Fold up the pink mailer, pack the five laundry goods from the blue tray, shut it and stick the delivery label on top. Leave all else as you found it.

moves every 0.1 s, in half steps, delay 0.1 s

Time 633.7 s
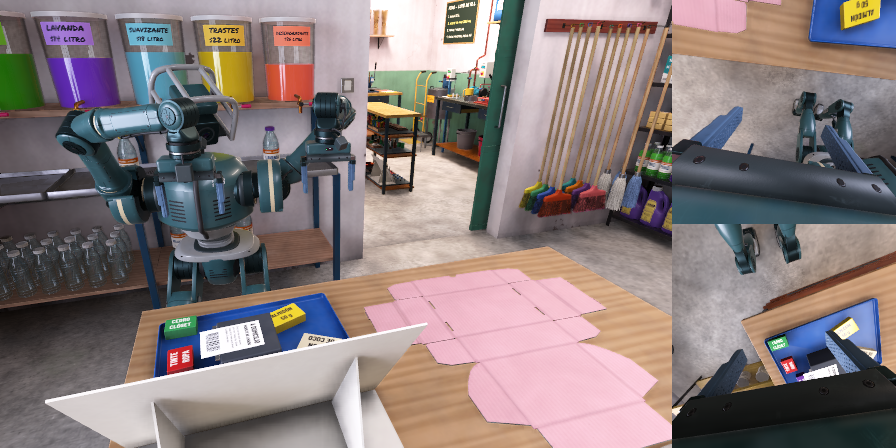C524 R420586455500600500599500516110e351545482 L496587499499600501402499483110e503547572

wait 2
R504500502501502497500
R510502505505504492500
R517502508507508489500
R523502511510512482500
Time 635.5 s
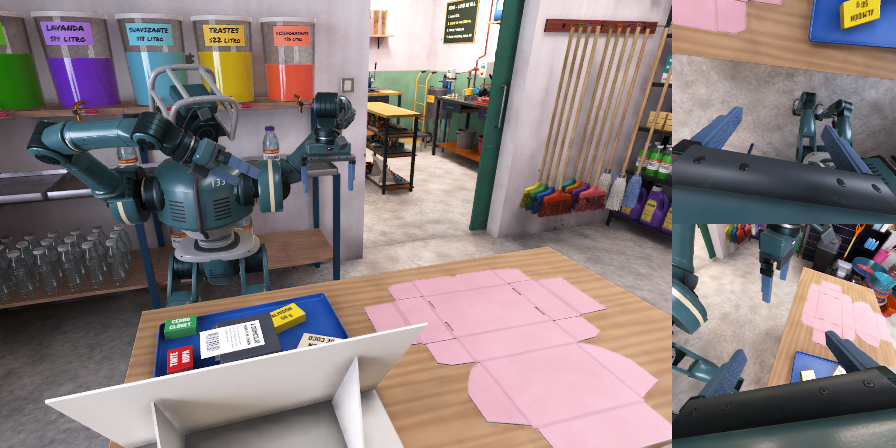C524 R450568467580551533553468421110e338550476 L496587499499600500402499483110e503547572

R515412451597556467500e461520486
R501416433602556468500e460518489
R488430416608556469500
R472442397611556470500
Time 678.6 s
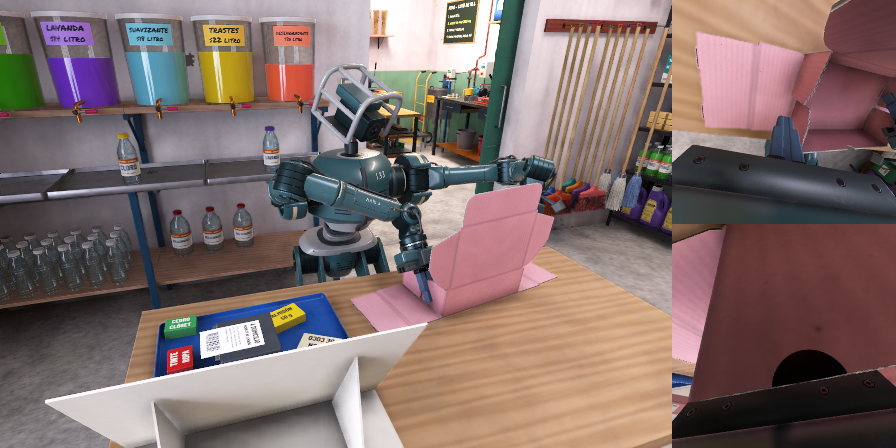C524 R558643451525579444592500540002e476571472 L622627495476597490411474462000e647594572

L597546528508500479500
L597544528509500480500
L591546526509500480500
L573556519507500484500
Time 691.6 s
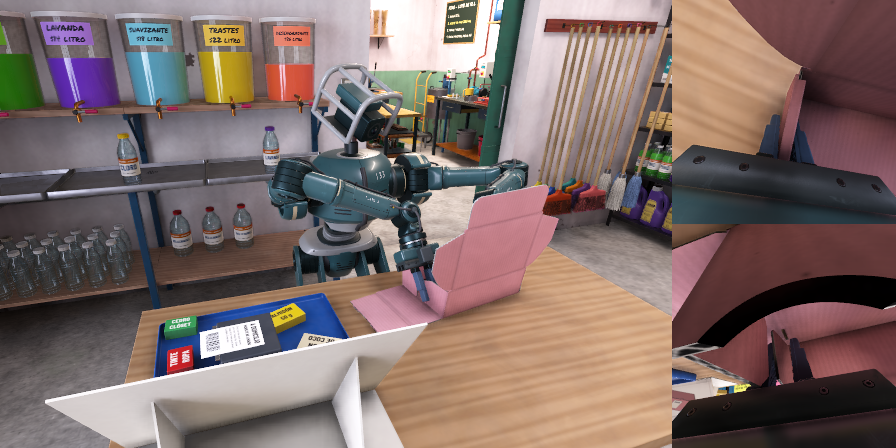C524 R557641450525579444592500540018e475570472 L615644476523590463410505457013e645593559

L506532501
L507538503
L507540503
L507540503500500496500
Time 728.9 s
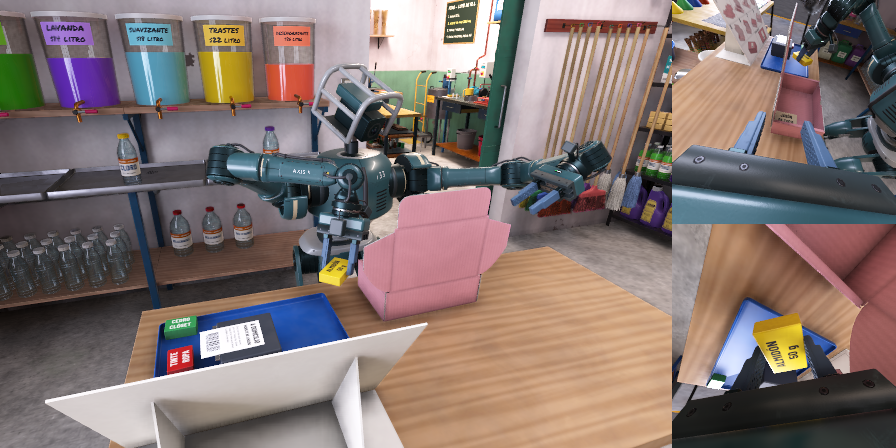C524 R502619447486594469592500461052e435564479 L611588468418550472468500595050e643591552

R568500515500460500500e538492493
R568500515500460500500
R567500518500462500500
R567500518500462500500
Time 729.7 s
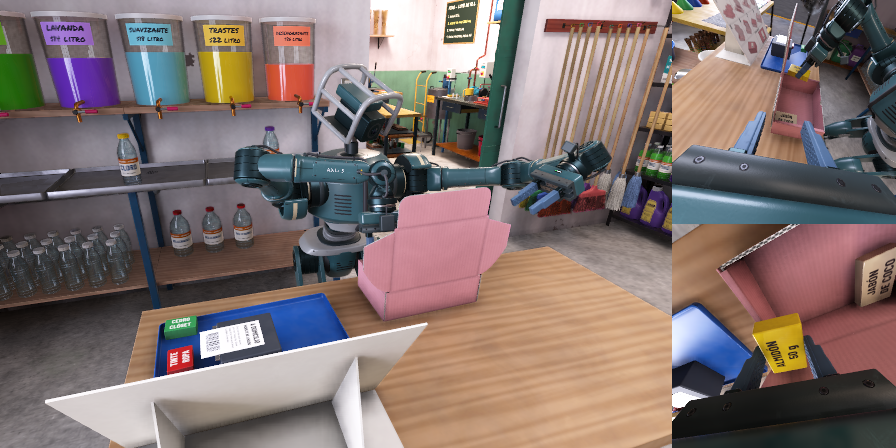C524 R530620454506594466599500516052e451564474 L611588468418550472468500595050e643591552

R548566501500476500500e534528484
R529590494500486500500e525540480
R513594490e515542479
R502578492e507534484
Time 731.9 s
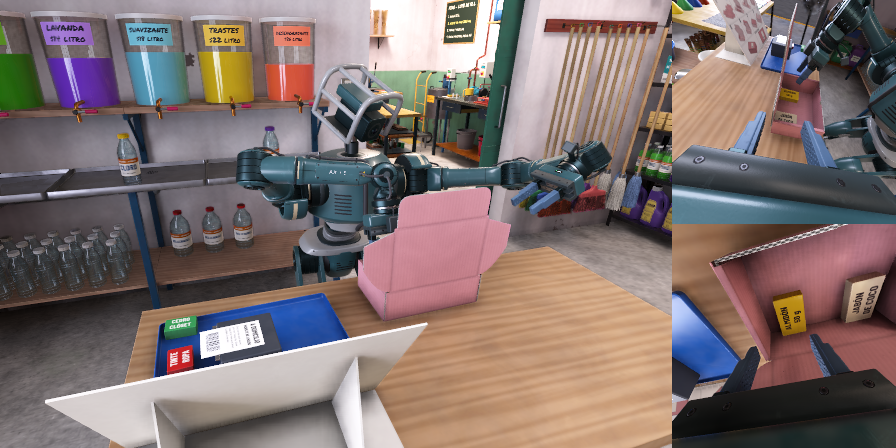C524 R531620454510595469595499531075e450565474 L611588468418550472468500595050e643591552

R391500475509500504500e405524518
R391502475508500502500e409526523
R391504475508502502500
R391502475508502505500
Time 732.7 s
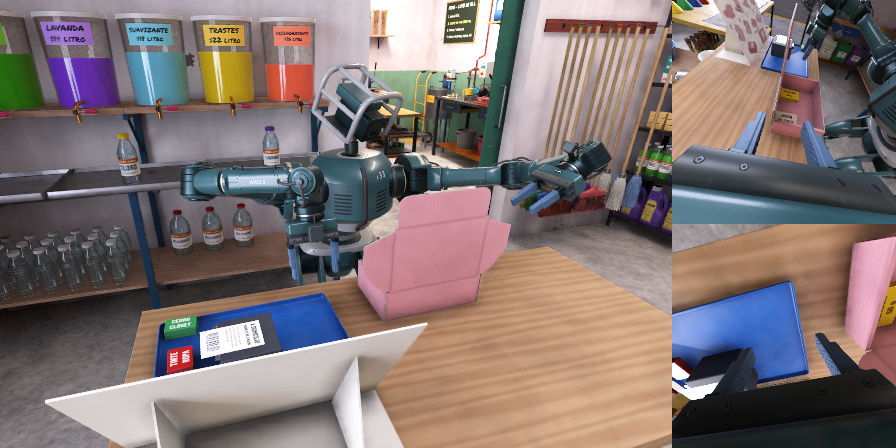C524 R485620445507598481595499530084e413577485 L611588468418550472468500595050e643591552

R391500475507500503500e453526538
R391500475508500505500
R391500475508500505500
R393500474508502505500
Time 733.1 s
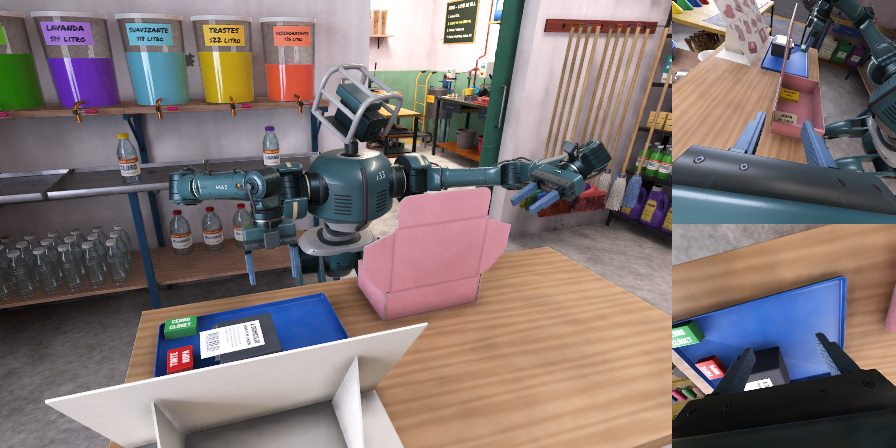C524 R462620440505599487595499530084e403583493 L611588468418550472468500595050e643591552

R393500474508502502500
R391502475508500502500
R392502477508500505500
R392502477508500505500e491504512
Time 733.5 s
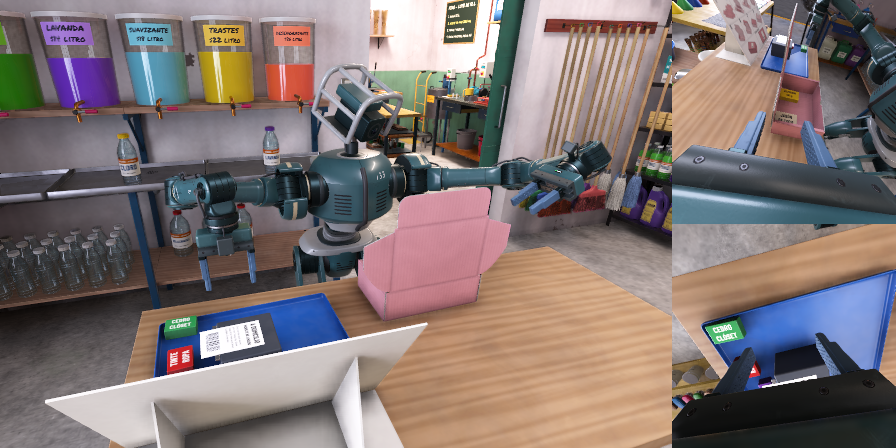C524 R439621434504600493596499529084e398588498 L611588468418550472468500595050e643591552

R393500474507500503500e498496504
R391500475507502503500e502494499
R416500481505502504500
R459500490502500503500
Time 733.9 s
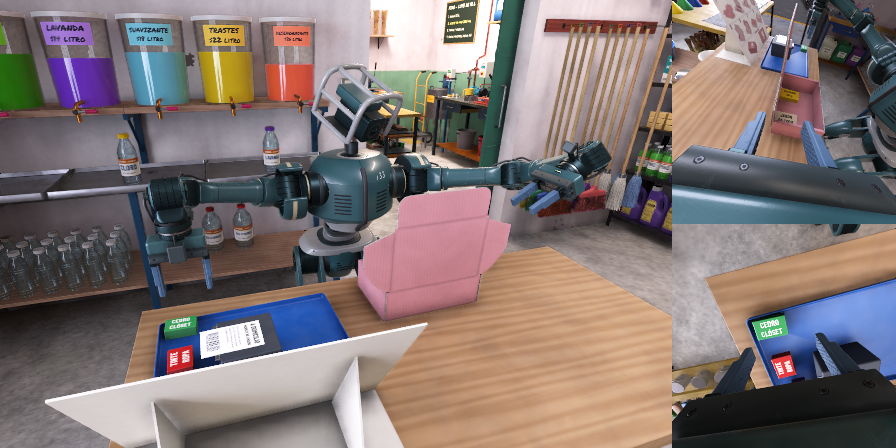C524 R416621430502600499596499529084e397588499 L611588468418550472468500595050e643592552

hold
hold
hold
hold
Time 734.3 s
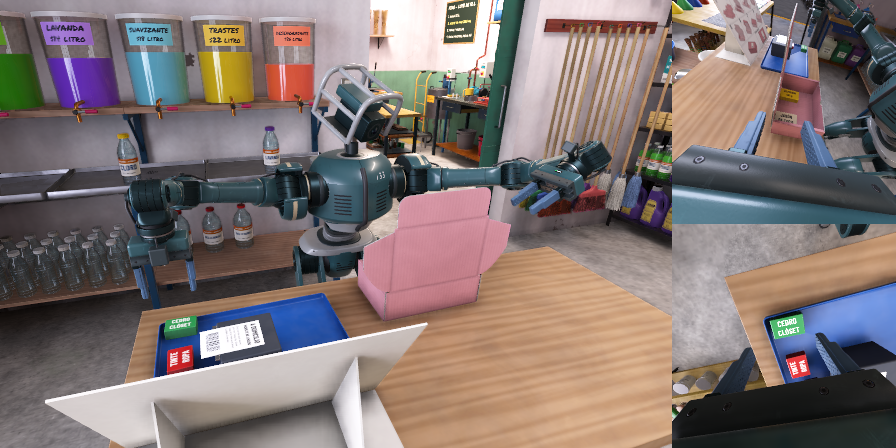C524 R410621429500600500596500529084e397588499 L611588468418550472468500595050e643592551

hold
R502500499
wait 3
R506546501
R509590504500502500500
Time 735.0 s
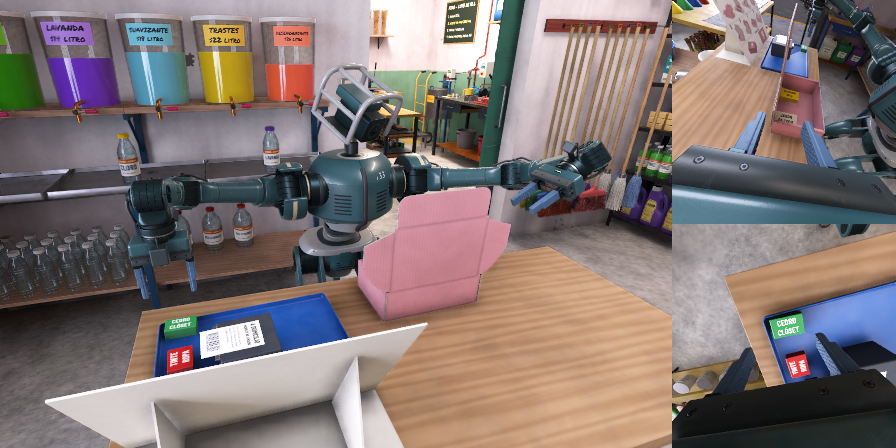C524 R411621428500600500596500529084e397588499 L611588468418550472468500595050e643592551

R506606506
R505588504
R504552502
hold
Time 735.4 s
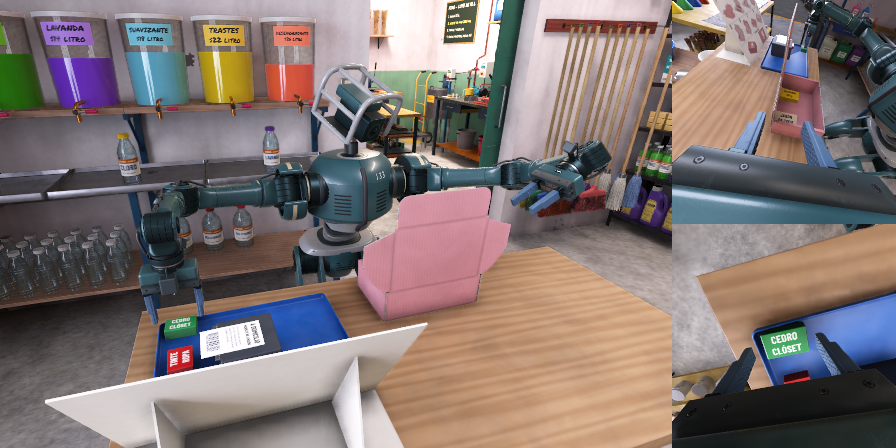C524 R412640429500600500596500528084e394594501 L611588468418550472468500595050e643592551

hold
hold
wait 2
R497500499
hold
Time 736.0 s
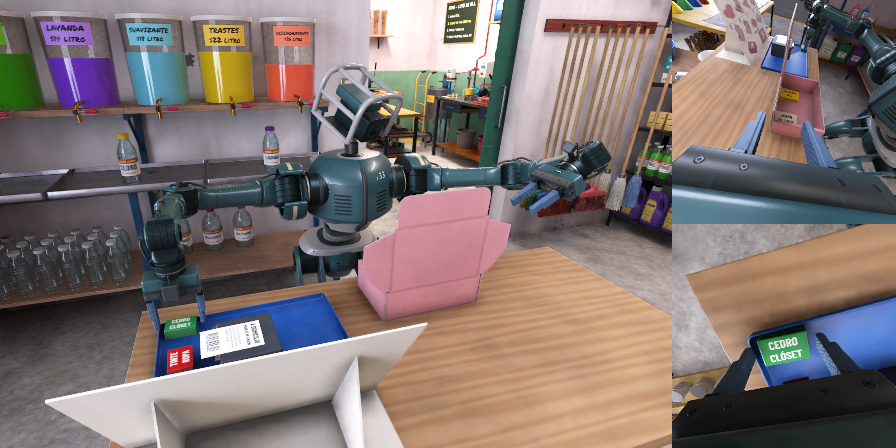C524 R412642429500600500596500528084e394594502 L611588468418550472468500595050e643592551

hold
hold
R500502500
R500508500
R500512500
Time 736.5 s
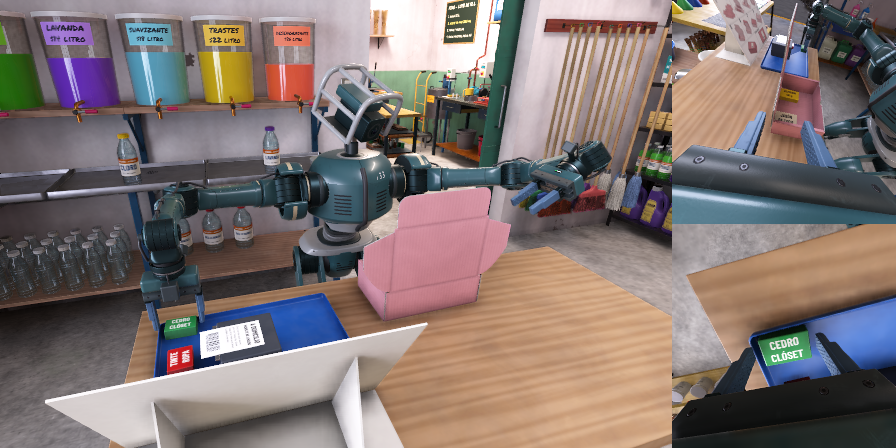C524 R412642429500600500596500528084e394595502 L611588468418550472468500595050e643592551

R500512500
R500500500
hold
hold
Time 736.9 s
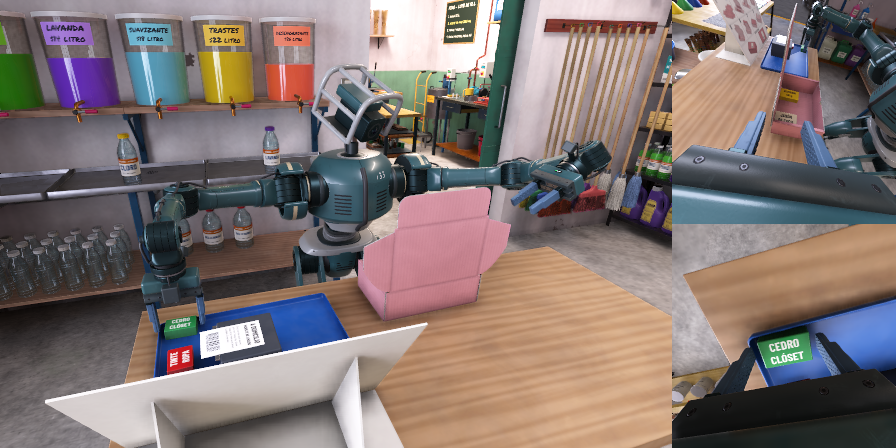C524 R412643429500600500596500528084e394595502 L611588468418550472468500595050e643592552

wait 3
R500498500500500500497
R502498499
hold
hold
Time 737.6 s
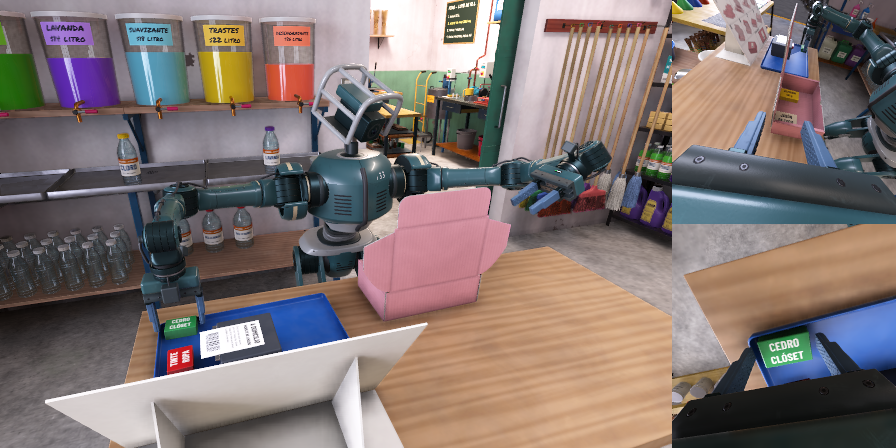C524 R412643429500600500596500528084e394595502 L611588468418550472468500595050e643592551

hold
R500500500500500500497
hold
R500500500500500500497
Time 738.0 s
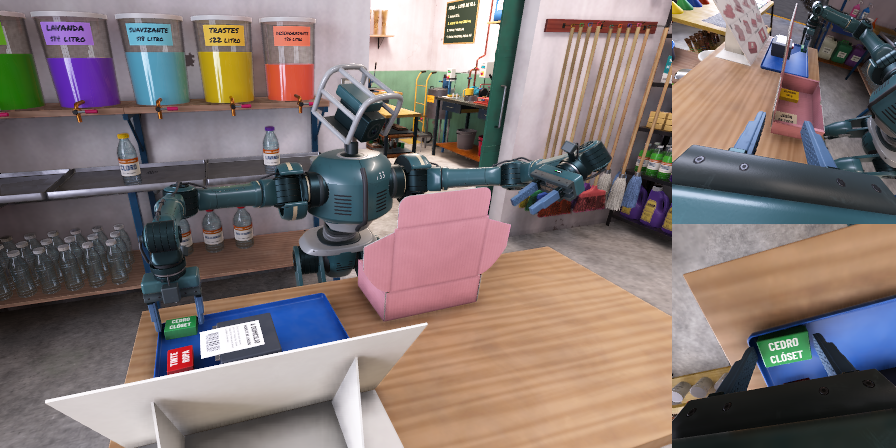C524 R412643429500600500596500528078e394595501 L611588468418550472468500595050e643592551

hold
R500500500500500500497
hold
R500500500500500500497
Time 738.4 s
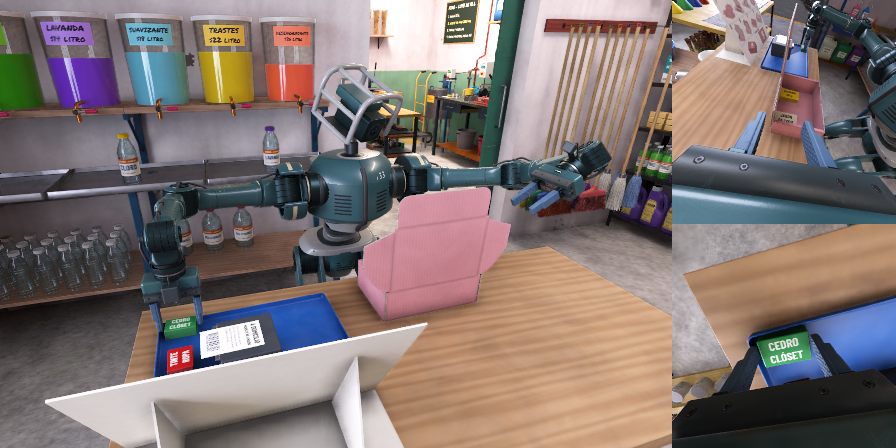C524 R412643429500600500596500528072e394595501 L611588468418550472468500595050e643592551

hold
R500500500500500500497
hold
R500500500500500500497
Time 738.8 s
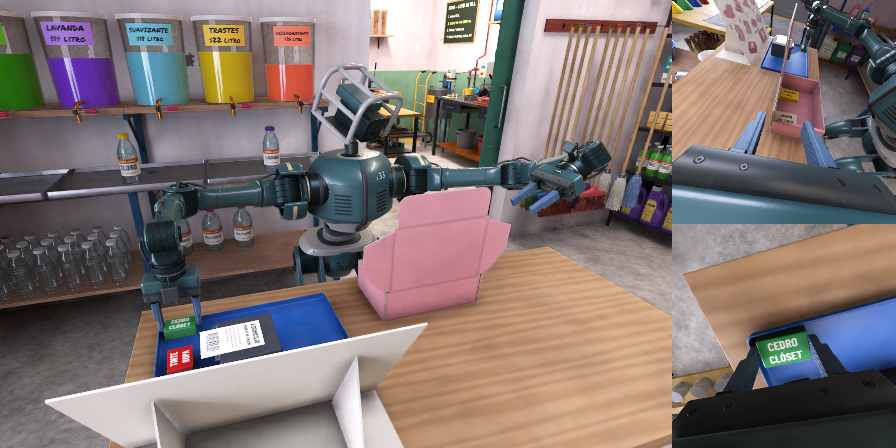C524 R412643429500600500596500528066e394595501 L611588468418550472468500595050e643592551

hold
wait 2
R500454500
R501408502
R512386504500498500500
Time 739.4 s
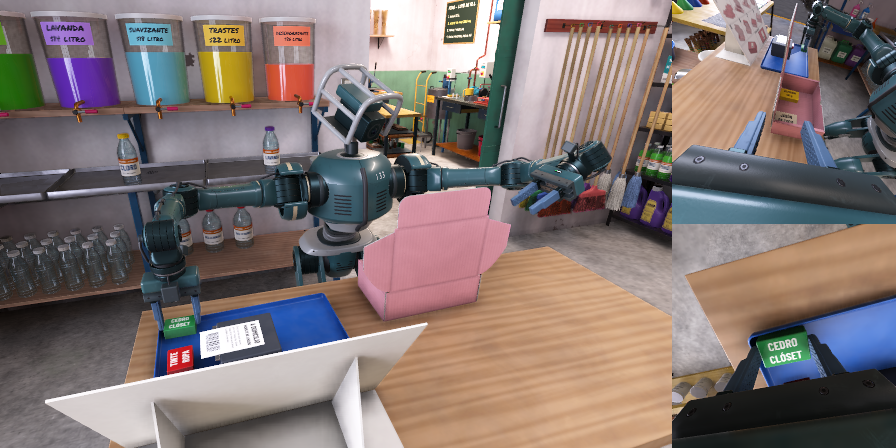C524 R412640429500600500596500528065e394594501 L611588468418550472468500595050e643592551

R527400509
R559436520
R589472530e504484500
R605494537
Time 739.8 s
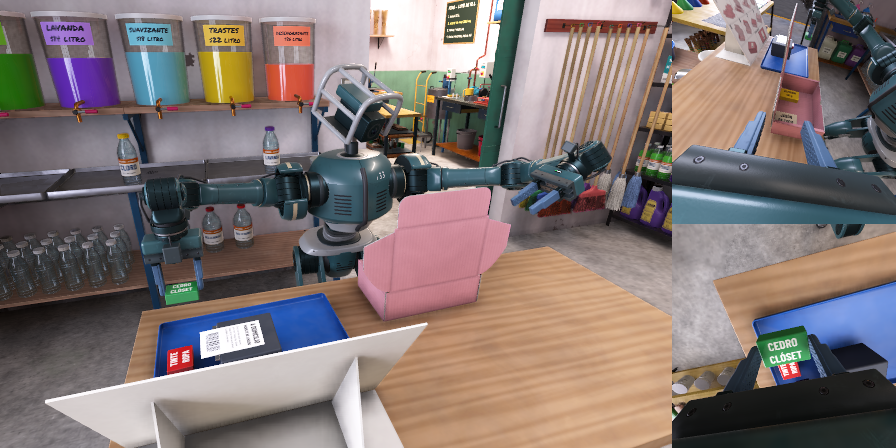C524 R418620431500600500596500529065e397589499 L611588468418550472468500595050e643592551

R609498536
R609502536502498499500
R609502536
R610502538
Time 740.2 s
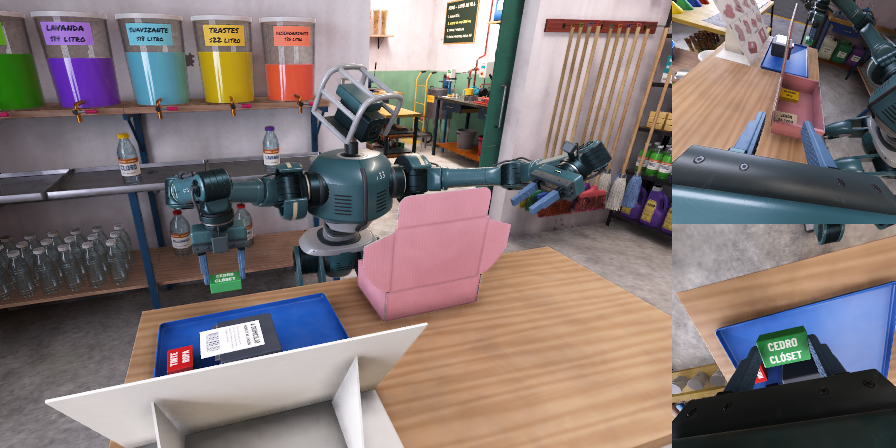C524 R441619438500600500596500529065e399587496 L611588468418550472468500595050e643592551

R610500538e532474471
R609502536e538468470
R609500536e545468466
R609500536502498499500e552470463
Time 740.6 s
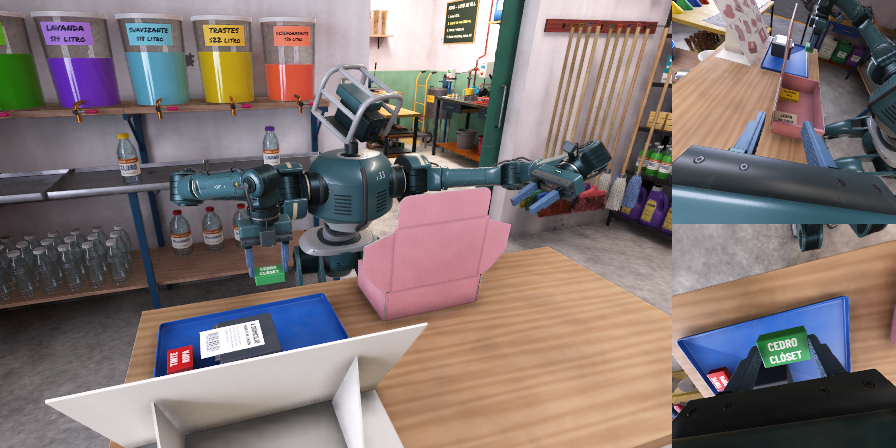C524 R464619446500600500596500529065e406581490 L611588468418550472468500595050e643591551

R609500536e559470462
R606502536e566470462
R609500536e571470463
R609500536e578472466
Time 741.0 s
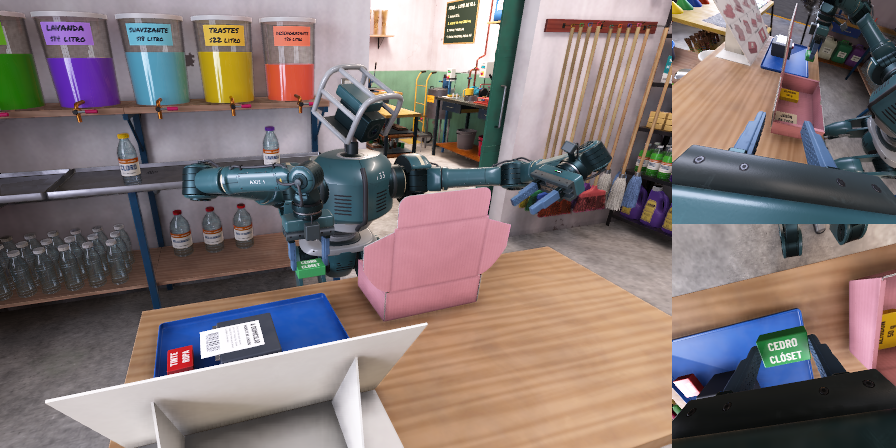C524 R486619454500600500595500530065e418575482 L611588468418550472468500595050e643591551

R609500536e583474470
R606500536e588476474
R606500536500498500500e592478479
R606500536e597480483
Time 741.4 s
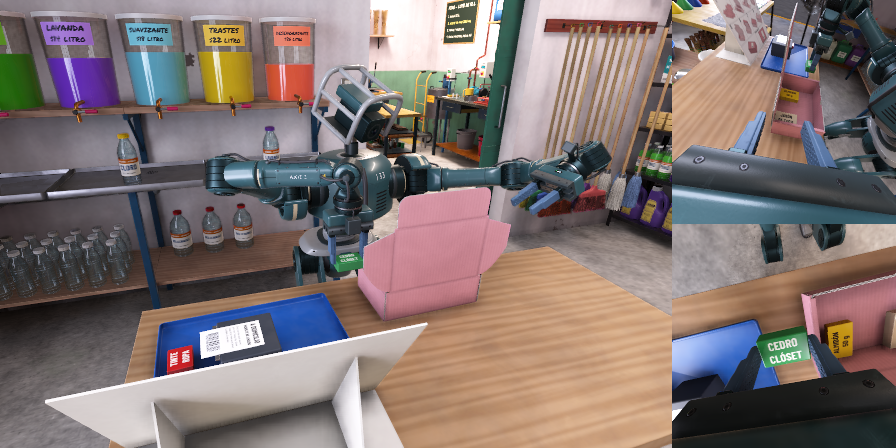C524 R509619461500600500595500530065e436569476 L611588468418550472468500595050e643592551

R606504536e596486488
R594526531e585498490
R576554524e568514489
R542582512e540528485
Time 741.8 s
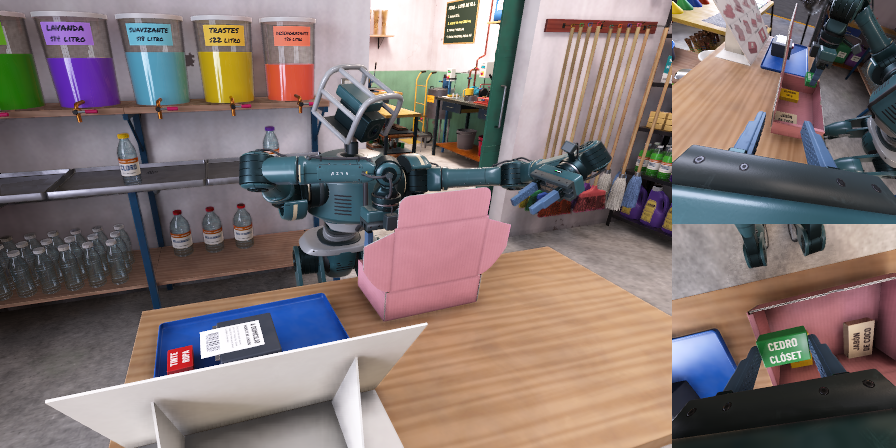C524 R531621469500600500595500531065e457566473 L611588468418550472468500595050e643592551

R515596505e516538483
R500582500e502536485
R500556500e501526490
R500528500e500512496
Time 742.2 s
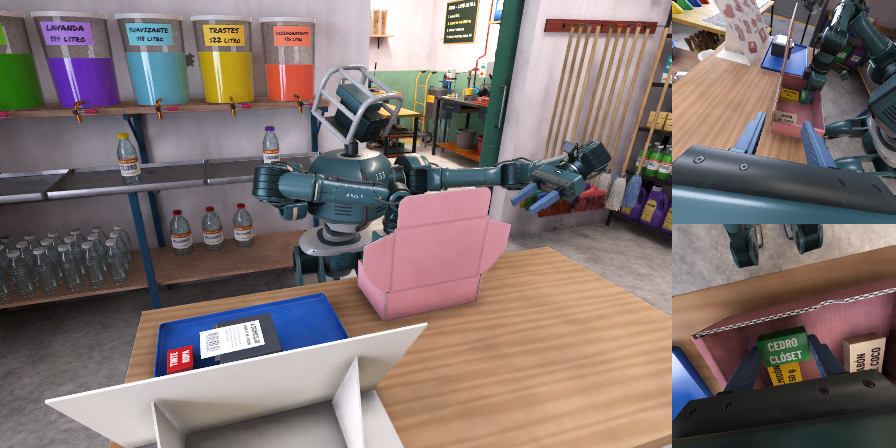C524 R537639470500600500595500531065e463573470 L611588468418550472468500595050e643592551

Re499504498
hold
hold
R500500500500500500511
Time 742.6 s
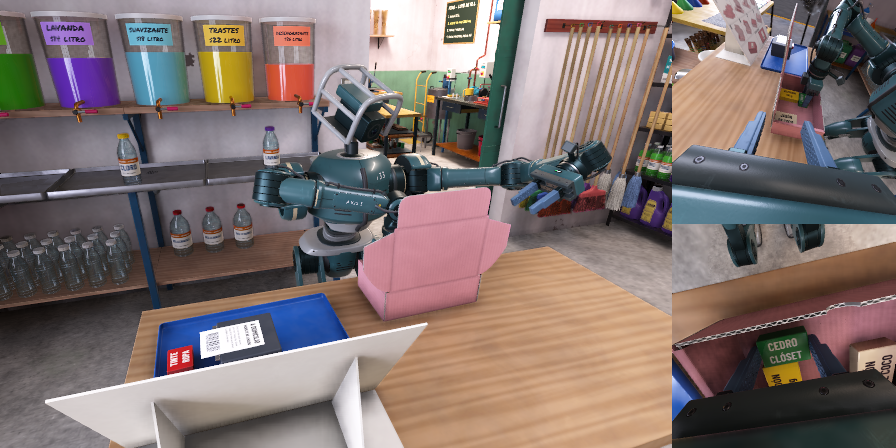C524 R537642470500600500595500531065e463575469 L611588468418550472468500595050e643592551

hold
hold
hold
R500492500
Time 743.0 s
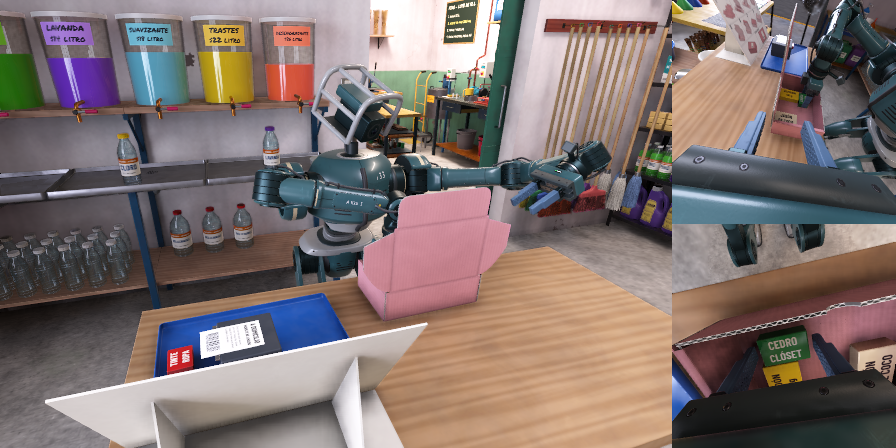C524 R537642470500600500595500531076e463575469 L611588468418550472468500595050e643592551

R500454500
R497414499
R490396495500502500500e484454519
R478404488500508500500e478458521
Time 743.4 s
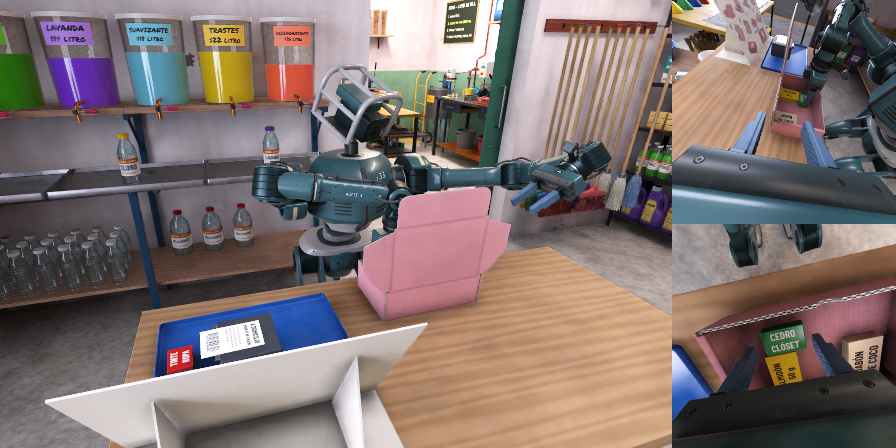C524 R537633470500600500595500531076e462571470 L611588468418550472468500595050e643592551

R452438471498520501500e453474515
R422474454497530502500e431492510
R407496444497536502500e421502509
R406502443497538502500e422508510
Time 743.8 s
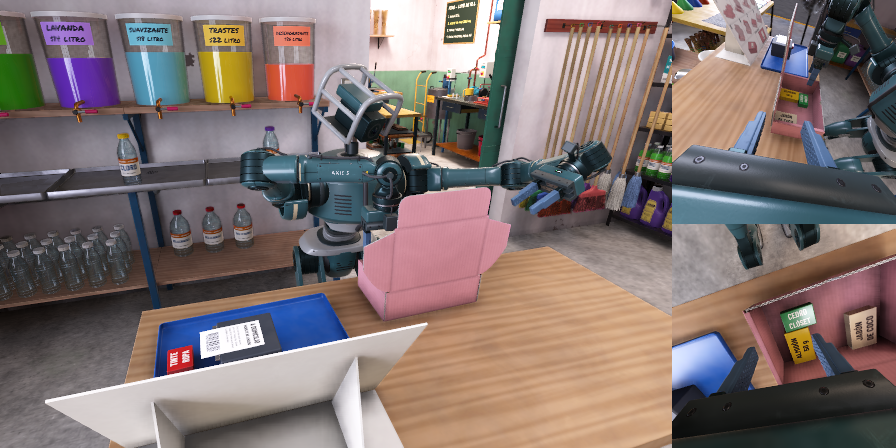C524 R527619464500600499598501518076e453565474 L611588468418550472468500595050e643592551

R406504443497538502500e426510513
R404504444495536503500e429512515
R406504445495536503500e436512518
R407502444495536503500
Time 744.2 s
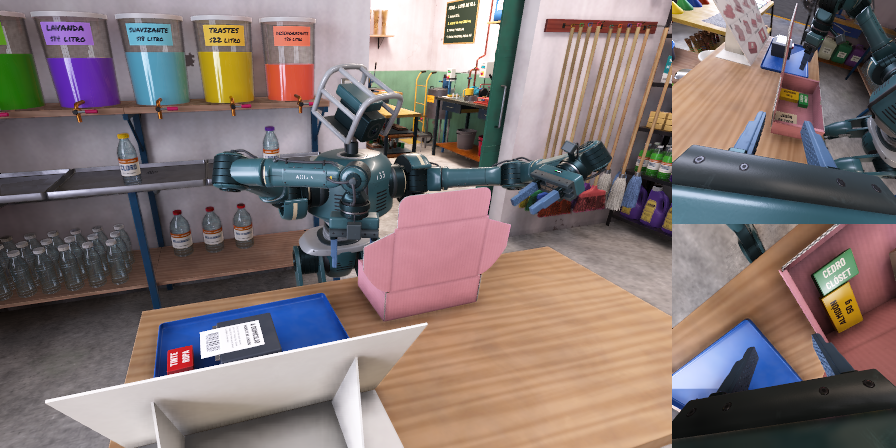C524 R507620453498600496600502491076e436567476 L611588468418550472468500595050e643591552

R406502443497538502500
R406502443497538502500
R404504444497538502500e456512520
R407502444495536503500
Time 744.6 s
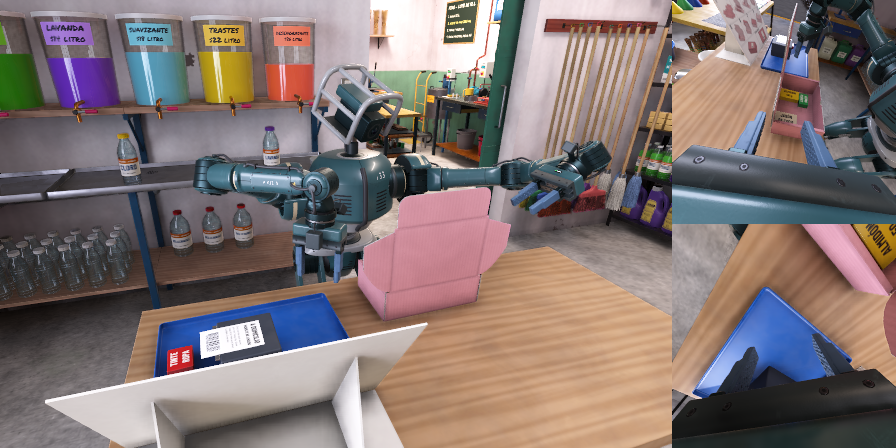C524 R487621441495600495593503464076e424571480 L611588468418550472468500595050e643592551

R407502444495536503500
R406502445495538503500
R404502444495538503500
R404502444495536503500e484508508
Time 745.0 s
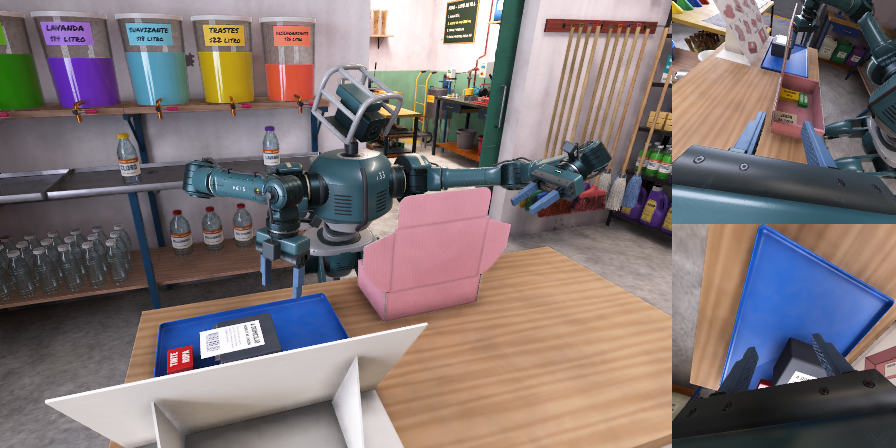C524 R467621429492599493580503441076e417574484 L611588468418550472468500595050e643592551

R407504444497536502500e490506506
R407502444497536502500e497506499
R406502445495538503500e499508498
R406502445495538503500e506506491
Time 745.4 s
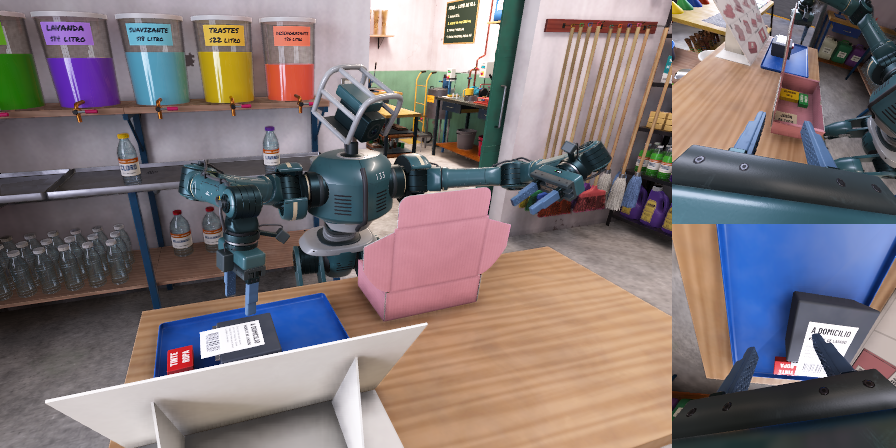C524 R447622418488599494562502421076e414576485 L611588468418550472468500595050e643592551

R407504444495538503500e515506486
R414504447495534503500e522506482
R447502467497520502500
R481500488
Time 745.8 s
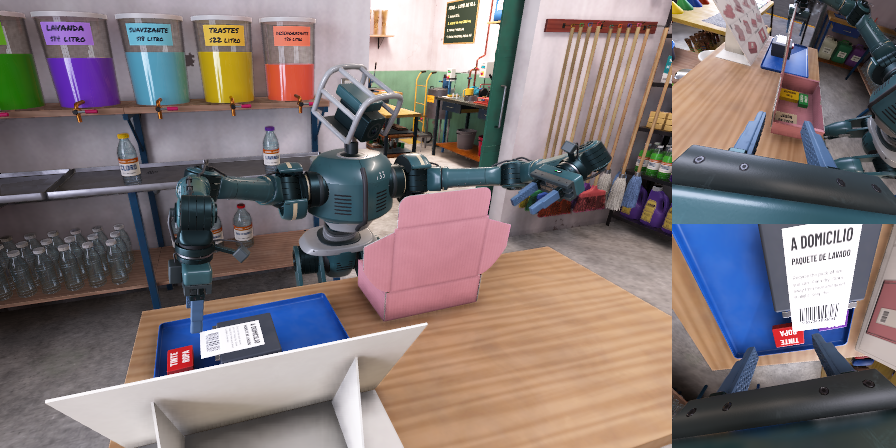C524 R427622407485599494538501407076e417577482 L611588468418550472468500595050e643592552

R501498497
hold
R502500499500500500500
hold
R500506500500500500503
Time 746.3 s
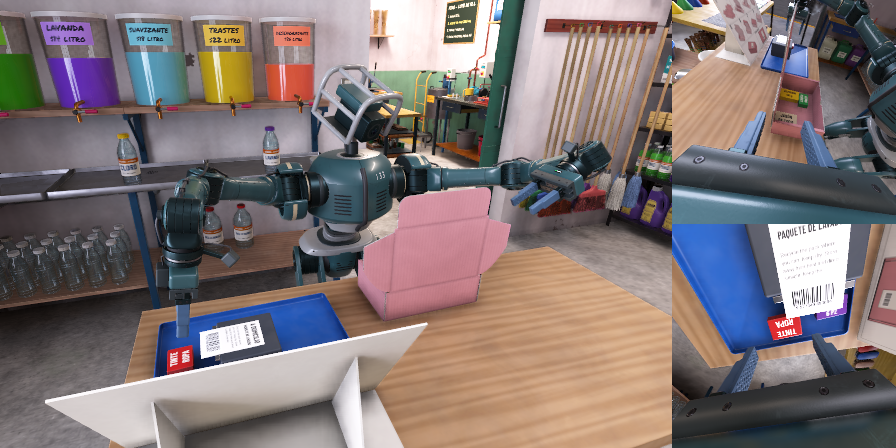C524 R425622405484599494535500406076e418578481 L611588468418550472468500595050e643592551

R495536496
R489570490
R487584489
R488578491500498500497
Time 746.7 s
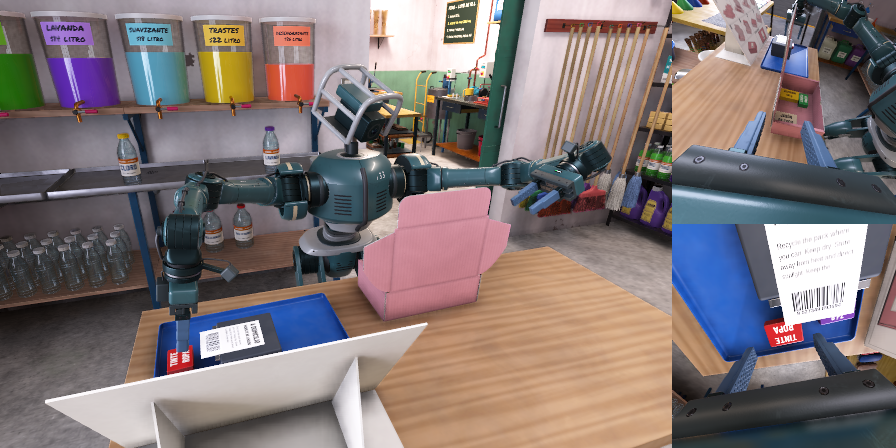C524 R423632404484599494535500406079e417581480 L611588468418550472468500595050e643592551

R491562496
R493548497e497512499
R496526498499500498497
hold
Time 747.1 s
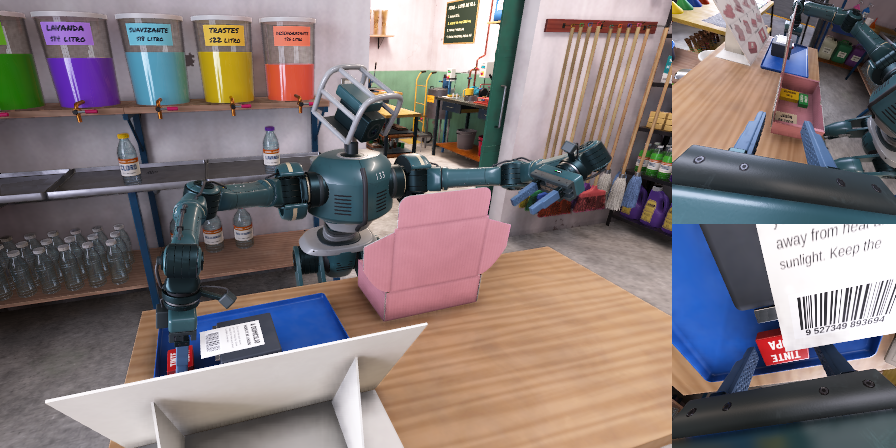C524 R421644403484599494536500407073e416586480 L611588468418550472468500595050e643592551

R500500500500500500497
hold
R500500500500500500497
hold
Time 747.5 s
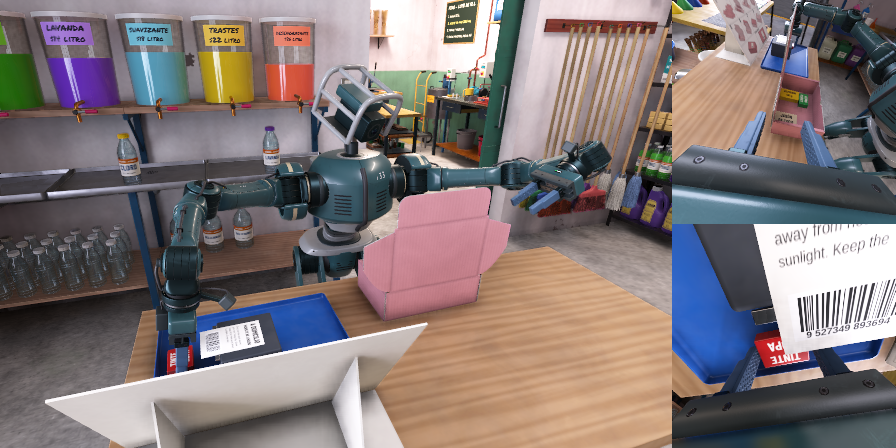C524 R421645403484599494536500407067e416586480 L611588468418550472468500595050e643592551

R500500500500500500497
hold
R500500500500500500497
hold
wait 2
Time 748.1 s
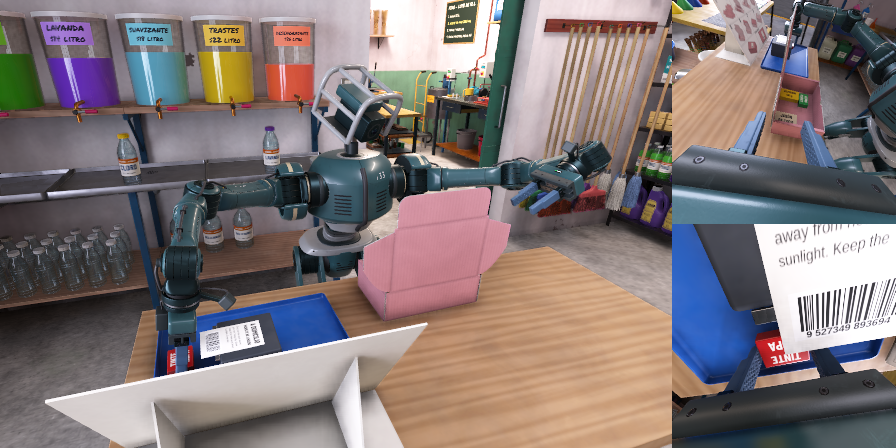C524 R421645403484599494536500407063e416586480 L611588468418550472468500595050e643592551

hold
R508454505
R516406507
R525382510
R532394518500496500500
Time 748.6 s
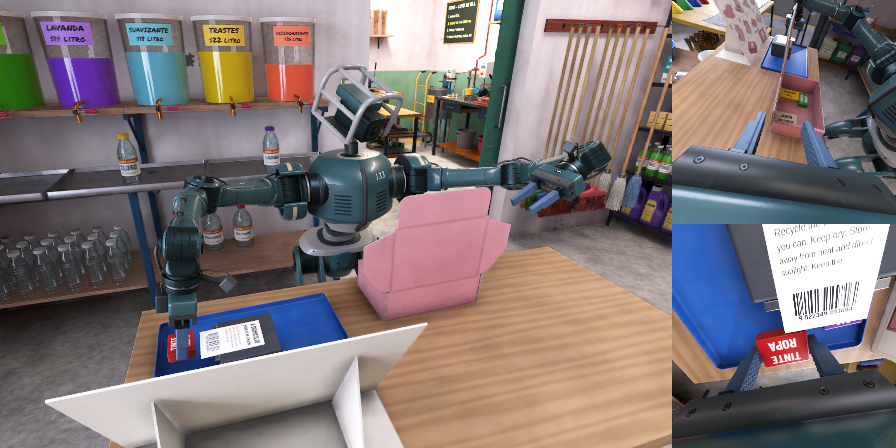C524 R423632404485599494536500407063e416583480 L611588468418550472468500595050e643592551

R555428532501484502500e497464518
R580462550501474502500e484474524
R594486557501470502500e482486520
R596498561500468500500e485494514
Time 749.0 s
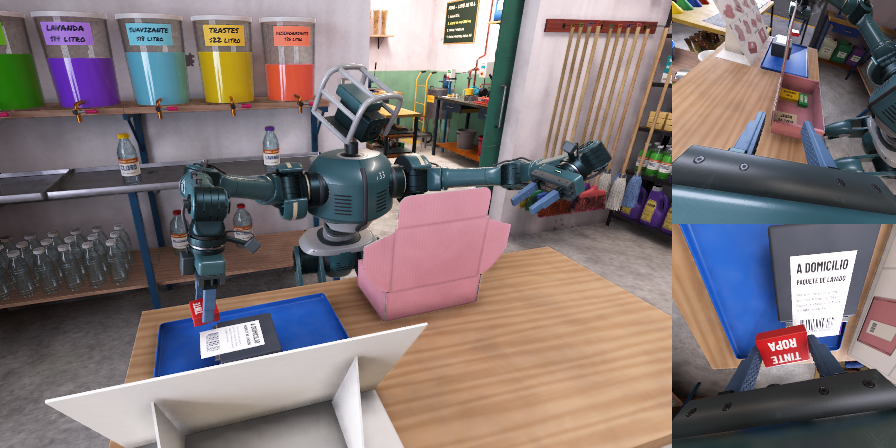C524 R437619411485598492548500412063e416576483 L611588468418550472468500595050e643592551

R599502562500468500500e492492510
R601502562502468499500e500490504
R600502560502468499500e510492496
R600502560502466499500e516488495
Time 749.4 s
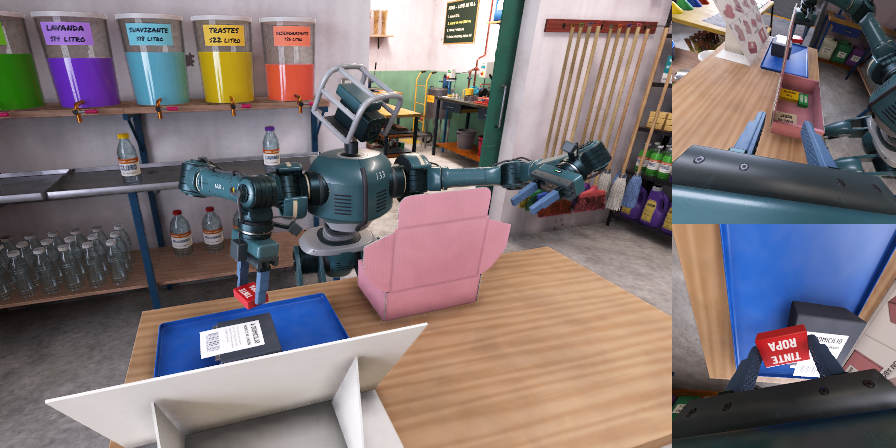C524 R457619424487598488567500426063e414574486 L611588468418550472468500595050e643591551

R600502560502466499500e523484491
R600500560499468498500e528482488
R599502562500468500500e536482485
R599502562502468499500e543480483
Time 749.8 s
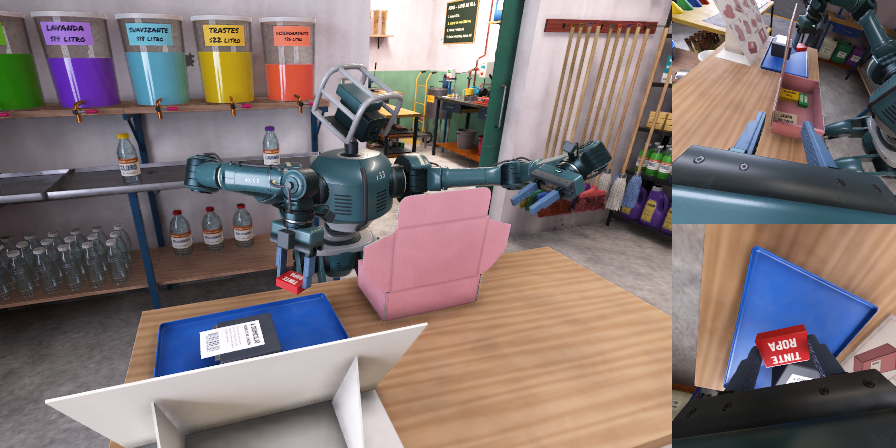C524 R478619436490598485583500444063e419571484 L611588468418550472468500595050e643591551

R600500560502468499500e550480481
R601500558502468499500e557480479
R602500555500466500500e566480481
R603500554500466500500e571480482
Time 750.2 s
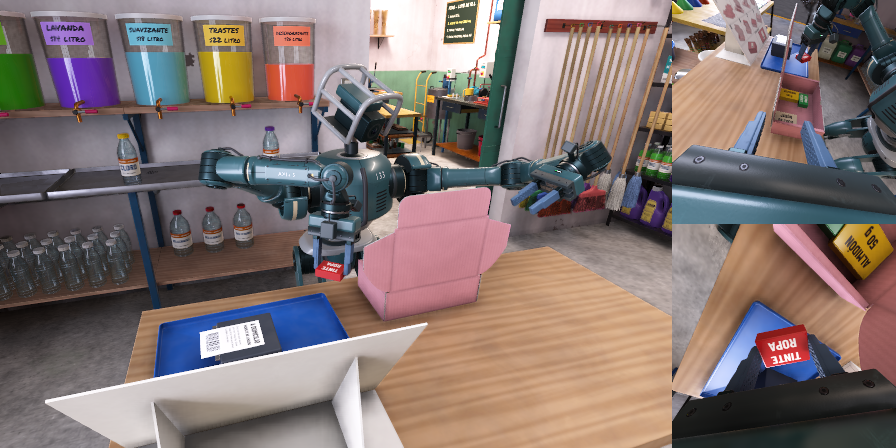C524 R500619449494599484594500465063e429566480 L611588468418550472468500595050e643592551

R604500551500466500500e578482482
R605500548502468499500e582486485
R606500547501468497500e587490489
R606500547499466498500e589492492
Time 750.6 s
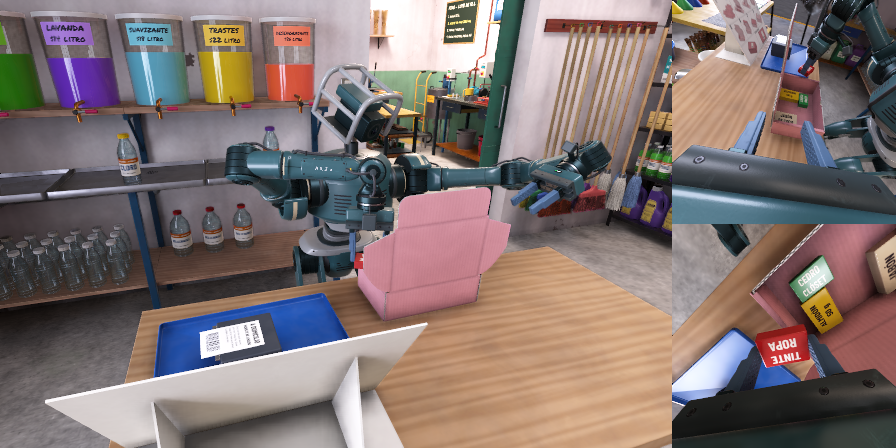C524 R522619459498599483599500489063e446563476 L611588468418550472468500595050e643591551

R606500547499466498500e592494497
R606502547500466500500e593498502
R605502548500468500500e594502508
R602506548502468499500e592508512
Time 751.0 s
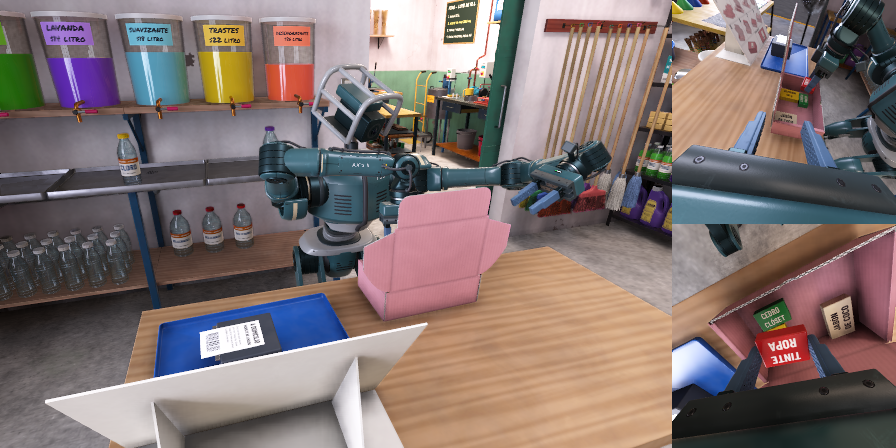C524 R544619469502598483599500513063e466561476 L611588468418550472468500595050e643592551

R585532539501472497500
R564562529499480498500
R534590514500490500500
R514600503
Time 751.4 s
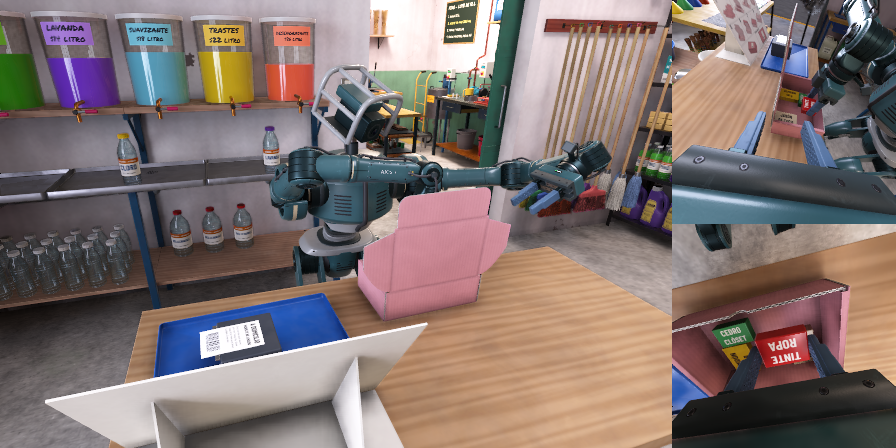C524 R561628477505599484595500531063e483565477 L611588468418550472468500595050e643592551

R502584499e509532488
R498556501499500498500
R498530501
hold
